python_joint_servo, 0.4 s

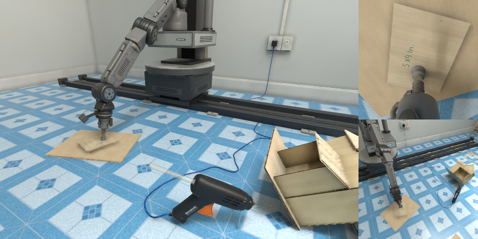R joints -6 115 -24 22 34 33 160, 653 7 10, 20 0 -98, 21 -98 4, 0. Torso joints 13. Base. Camera 1138 658 415, -80 -47 -39, -50 86 0
arm.servo_j([-0.111, 2.012, -0.416, 0.391, 0.588, 0.580, 2.786])
arm.gripper.move(0.000)
torso.move(0.013)
base.move(0.000, 0.000, 0.000)

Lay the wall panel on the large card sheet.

arm.servo_j([-0.111, 2.014, -0.414, 0.397, 0.588, 0.564, 2.784])
arm.gripper.move(0.040)
